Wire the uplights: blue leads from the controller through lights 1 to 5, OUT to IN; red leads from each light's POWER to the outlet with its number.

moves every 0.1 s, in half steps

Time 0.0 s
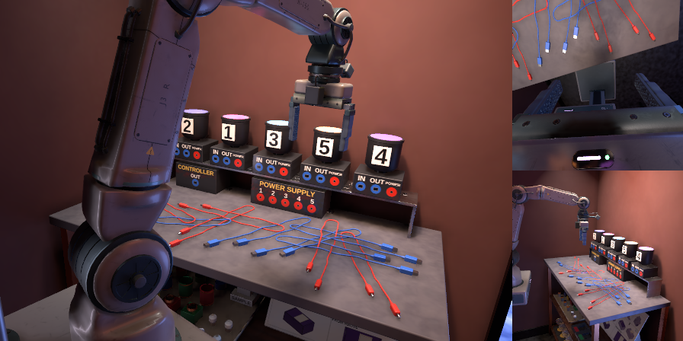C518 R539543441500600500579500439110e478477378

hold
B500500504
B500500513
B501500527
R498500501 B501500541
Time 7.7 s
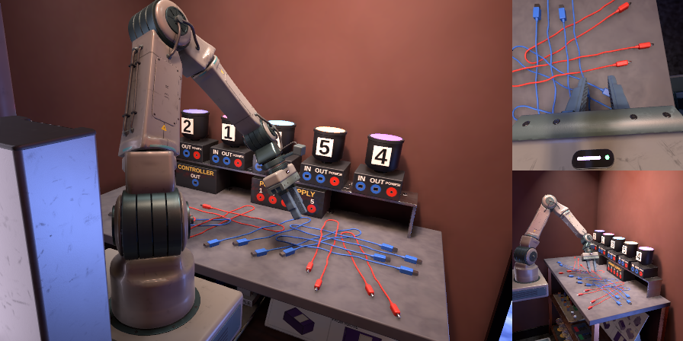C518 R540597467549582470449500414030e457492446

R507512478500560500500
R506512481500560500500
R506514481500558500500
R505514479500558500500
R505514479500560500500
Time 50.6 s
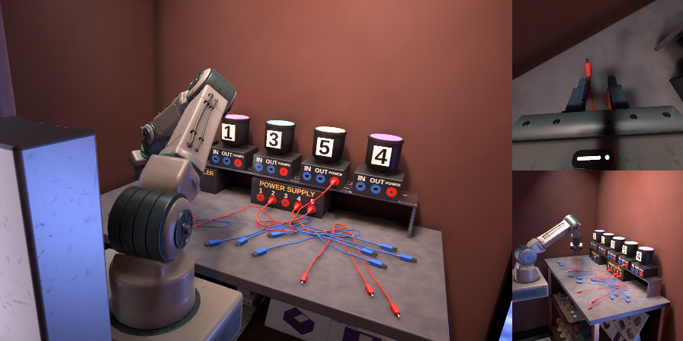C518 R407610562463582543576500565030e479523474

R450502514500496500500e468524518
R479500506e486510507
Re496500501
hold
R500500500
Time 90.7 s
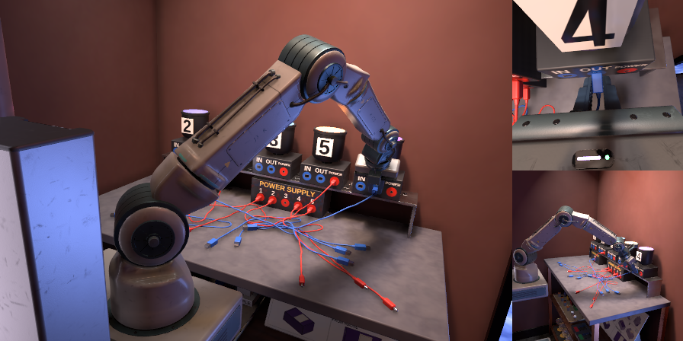C518 R599590503525582552590500457015e529504417

R508500521496500501500
hold
hold
hold
R507502519
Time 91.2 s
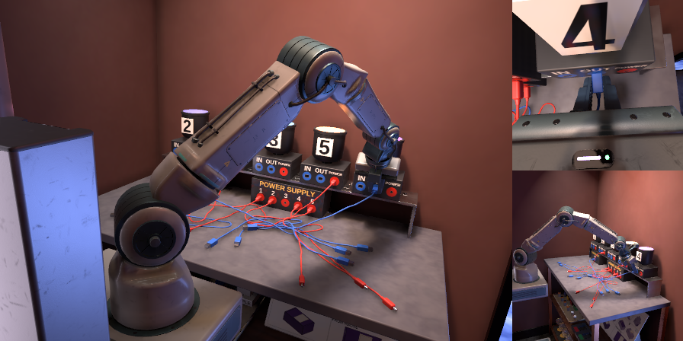C518 R599589503523584550590500457015e528504419

R504502511505500496500
R499502504507500495500
R498502501
R497502497
hold
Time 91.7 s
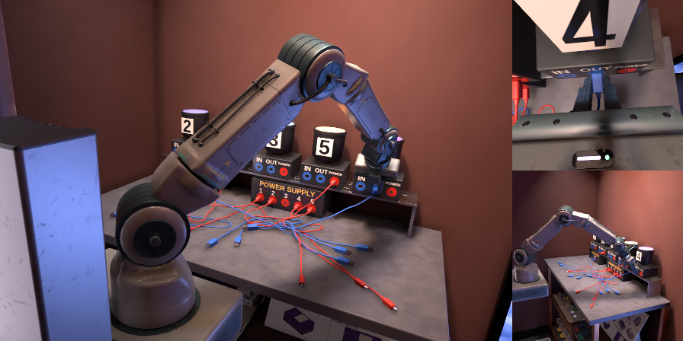C518 R599590503525582552590499457015e528503417

hold
R497500499499500503515
hold
R497500499500500500500
hold
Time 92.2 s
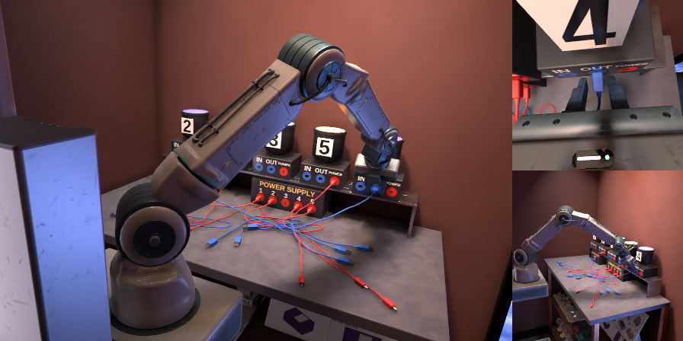C518 R598590503525582552590500457030e528503417

R499496496
R493480488500502500500
R486464473500506500500
R477462459500522500500
R468470454500540500500
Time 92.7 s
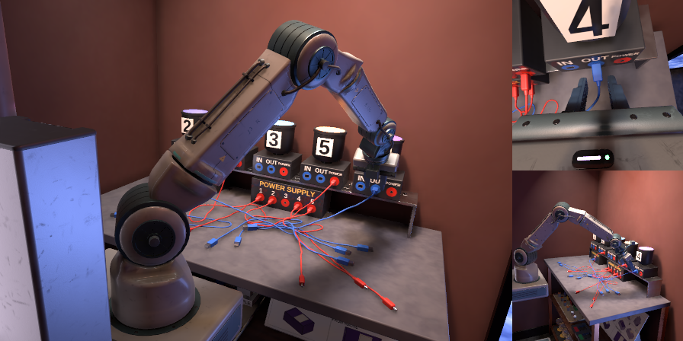C518 R595584497529582550587500450030e522497414

R462488459498550501500
R463504462498554501500
R467516467500556500500e417478558
R468522471500556500500e425490563
R470524475498556501500e429502568
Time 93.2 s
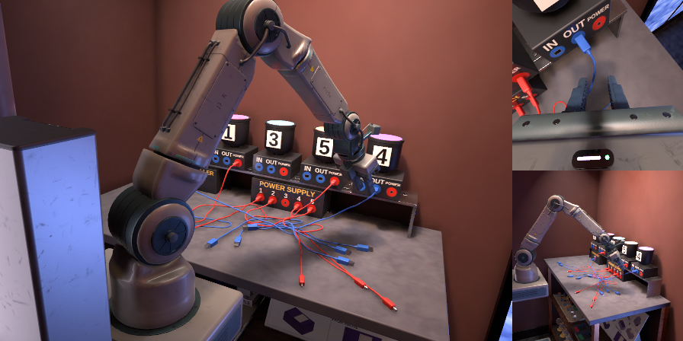C518 R586585488549582530552501414030e499488426

R472526476497558499500e429512575
R472528476497558499500e431520580
R470526477499556498500e433528580
R470528477499556498500
R470530475500556500500
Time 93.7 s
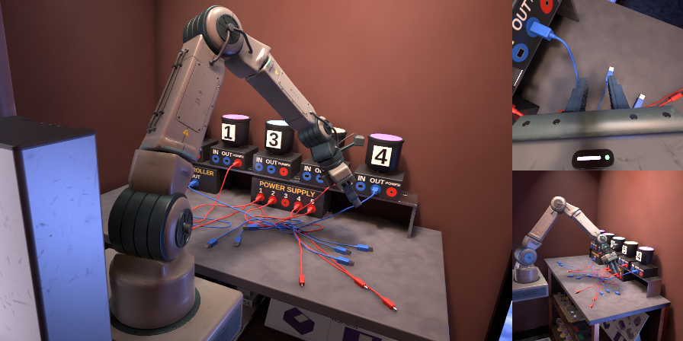C518 R578592481558582501501500400030e481493446

R470532475500556500500
R467536474498556501500
R465544474498554501500
R468550476499550498500
R479554478499538498500
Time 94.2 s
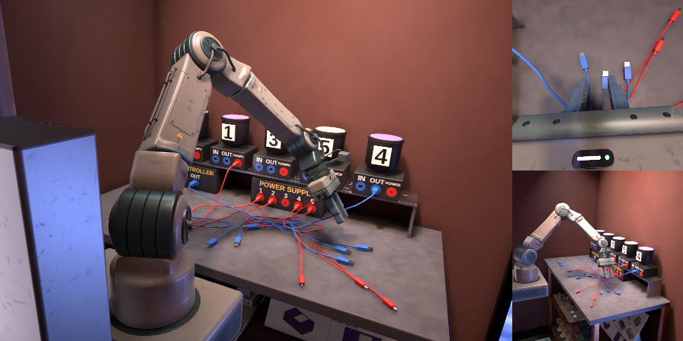C518 R569603474551582472452500412030e473505461

R493550486500522500500
R499532492
R499510498501502502500
hold
hold
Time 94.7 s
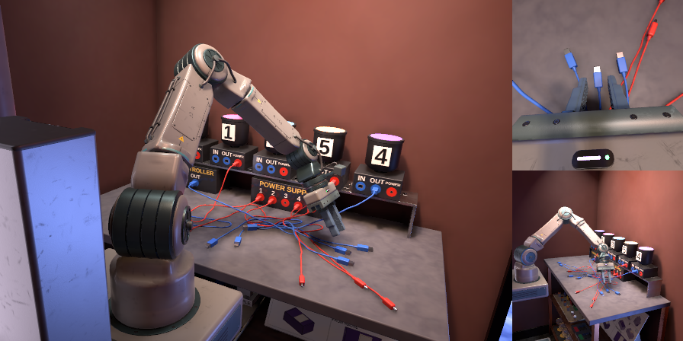C518 R567610473547582467443500418030e474510466

R507526495500498500500
R512552491500496500500
R512558493
R507550495500498500500
R503532497
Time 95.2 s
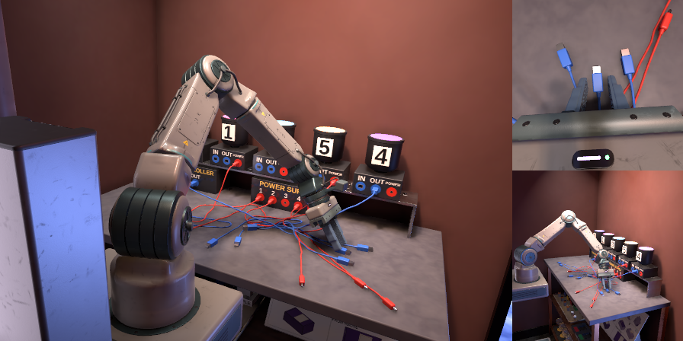C518 R570621471548582468445500417030e478517470

R502514499
hold
hold
R501506502500500500471
hold
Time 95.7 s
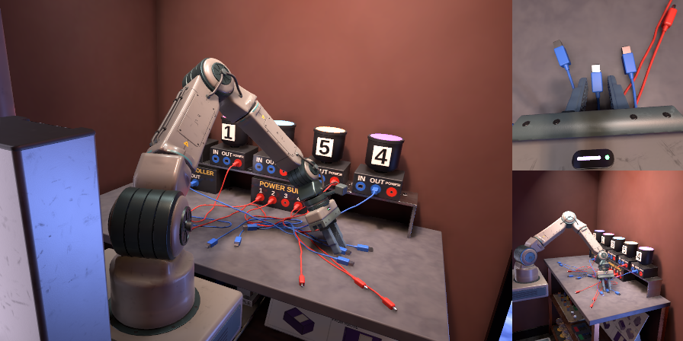C518 R570622471548582468445500417022e478518470

hold
hold
hold
hold
R498482501500498500500
R495458504500494500500
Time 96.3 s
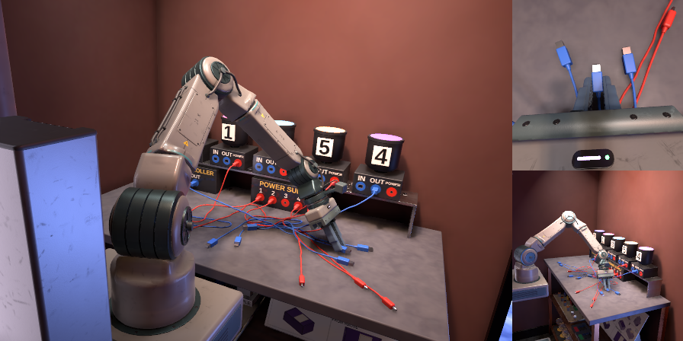C518 R569620472549582469446500416015e477517470

R493438509500478500500
R493432511498460501500
R497436514500450500500
R501444515500446500500
R504452516500446500500
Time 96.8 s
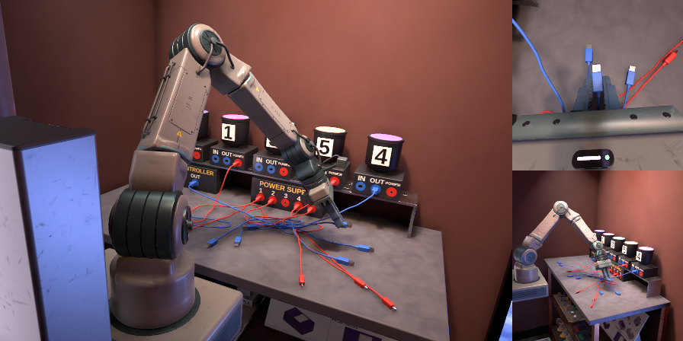C518 R568603475557582491484500401015e473500457

R504456518501446502500
R506458517501446502500
R508460516500446500500
R511464517500446500500
R514466521501448502500
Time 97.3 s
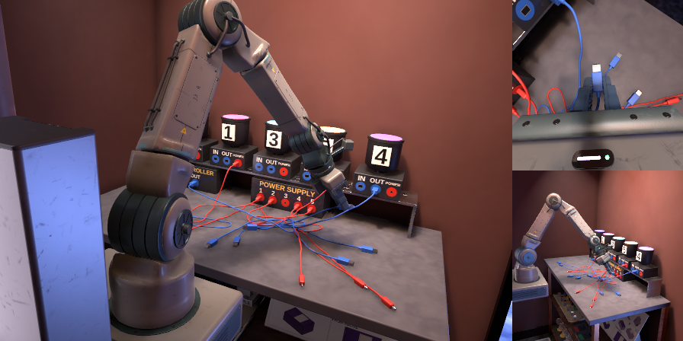C518 R571593480554582519534500406015e482487436

R517468517501452502500
R516472515500458500500
R514478516500462500500e554496438
R518482519501462502500e556502443
R523482522501460502500e562508443
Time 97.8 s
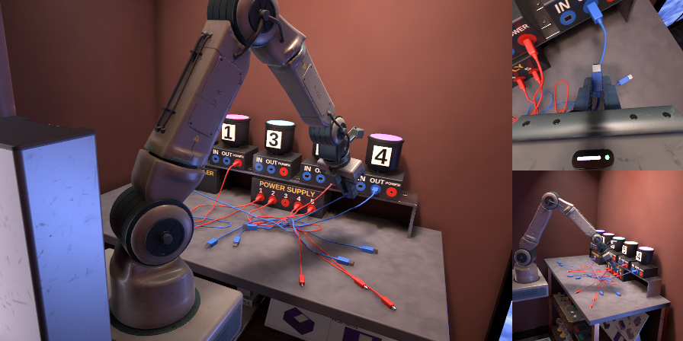C518 R575586485542582538568499426015e498484417

R524486525500458500500e572518446
R528498537502452499500e587534452
R531514544503454501500
R526528542503468501500
R516532532502482499500
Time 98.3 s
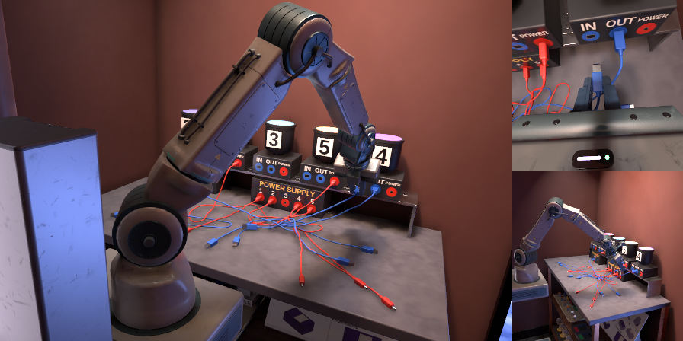C518 R583589494526582551589500455015e519493406

R504520518500492500500
hold
hold
hold
R505498515
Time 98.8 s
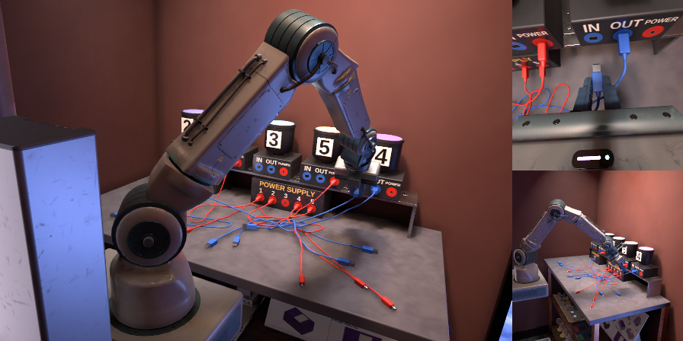C518 R583590496525582552590500457015e522495407

R511496530
R513498536
R513500531
R514500527
R511498524
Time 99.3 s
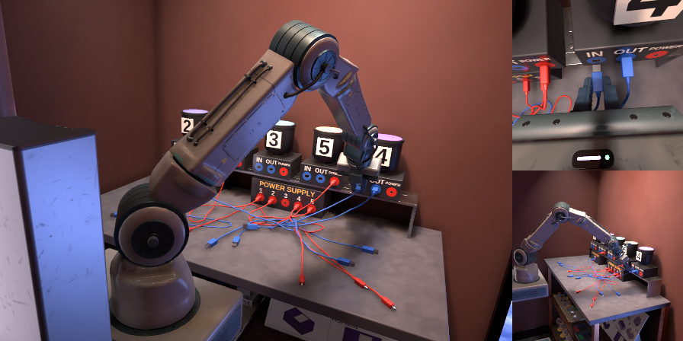C518 R587590504525582552590500457015e524499413

R509500520
R509500518
hold
hold
hold
R506500511501500497500
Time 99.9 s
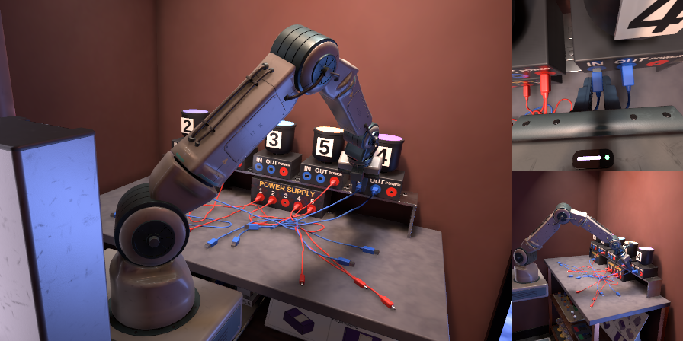C518 R588589507525582551590500457015e525500416

R508500516503500497500
R510502522505500496500
R511502524508498497500
R511500524502500499500
R507498519496500501500
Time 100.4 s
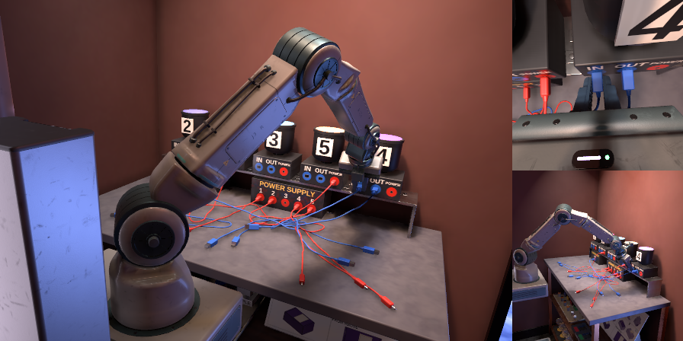C518 R588589508524582552590500457015e526501417

R506498517497500499500
hold
hold
R503500509
R499500504506500498500
